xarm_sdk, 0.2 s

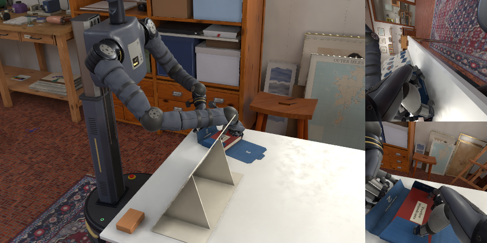R 551 -47 783, -33 16 -93, 43 90 0, 57, tips 17 -2 124, 15 98 125, 6 43 74, -10 40 65, -21 39 59. L 441 14 754, 63 -24 -74, 37 93 0, 39, tips 15 -10 115, 15 -84 116, 6 -43 74, -10 -40 66, -21 -39 60. Base. Camera 828 -1520 1666, -28 84 -47, 96 29 -4
right.set_servo_cartesian([550.8, -46.8, 782.9, -179.9, -21.5, 154.7])
right.set_gripper_position(508)
right.move_thumb(17.4, -1.9, 124.3)
right.move_index(14.8, 97.7, 125.2)
right.move_middle(5.9, 43.3, 73.9)
right.move_ring(-9.6, 39.9, 65.4)
right.move_little(-21.2, 39.2, 58.9)
left.set_servo_cartesian([441.0, 14.1, 753.9, 179.6, 42.2, 158.1])
left.set_gripper_position(344)
left.move_thumb(14.8, -9.8, 115.4)
left.move_index(14.9, -83.8, 116.0)
left.move_middle(5.9, -43.4, 74.4)
left.move_ring(-9.6, -39.9, 66.0)
left.move_little(-21.4, -39.5, 59.7)
base.move(0.0, 0.0, 0.0)

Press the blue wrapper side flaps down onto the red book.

right.set_servo_cartesian([551.8, -44.0, 779.9, -183.6, -21.7, 155.0])
right.set_gripper_position(660)
right.move_thumb(11.4, -18.2, 120.3)
right.move_index(15.4, 104.8, 124.3)
right.move_middle(5.9, 43.3, 74.2)
right.move_ring(-9.6, 40.0, 66.3)
right.move_little(-20.9, 39.3, 59.0)
left.set_servo_cartesian([441.8, 13.4, 753.7, 179.6, 42.1, 158.1])
left.set_gripper_position(349)
left.move_thumb(14.6, -9.7, 115.4)
left.move_middle(6.0, -44.1, 74.2)
left.move_ring(-9.7, -39.9, 66.0)
left.move_little(-21.2, -39.0, 60.3)
